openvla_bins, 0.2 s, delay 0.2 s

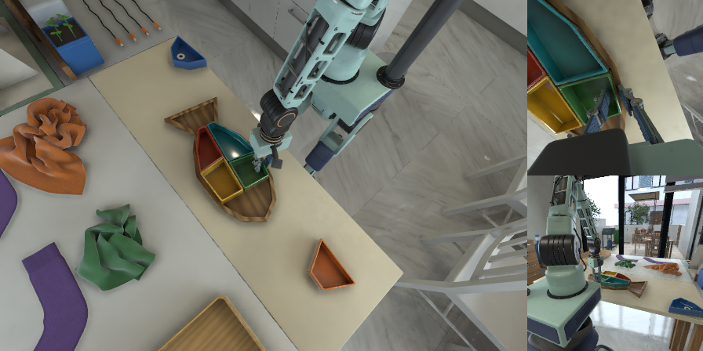R -2 -36 814, -13 40 91, 90 -34 27, 29. Base. Camera 1576, 10 -38 -92

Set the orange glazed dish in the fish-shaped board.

130 123 114 128 128 128 55 128 128 128
